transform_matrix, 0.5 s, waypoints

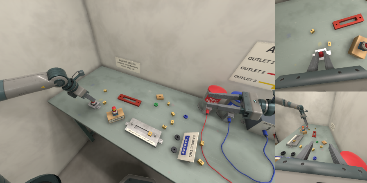R 535 -311 1034, 37 88 -30, 92 -39 0, 69. L 547 378 917, 35 -16 -92, -42 -91 0, 21. Base. Head 8 44. Camera 130 9 1437, 71 10 -69, 14 -99 0
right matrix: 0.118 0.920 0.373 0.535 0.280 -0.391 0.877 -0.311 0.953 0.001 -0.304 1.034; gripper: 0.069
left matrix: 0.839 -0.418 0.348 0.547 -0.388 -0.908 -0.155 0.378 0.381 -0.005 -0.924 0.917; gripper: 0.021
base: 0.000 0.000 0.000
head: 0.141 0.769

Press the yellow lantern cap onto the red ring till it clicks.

right matrix: 0.120 0.920 0.372 0.537 0.281 -0.391 0.876 -0.310 0.952 0.000 -0.306 1.034
left matrix: 0.846 -0.418 0.330 0.547 -0.389 -0.908 -0.154 0.379 0.364 0.002 -0.931 0.917; gripper: 0.043
head: 0.143 0.768
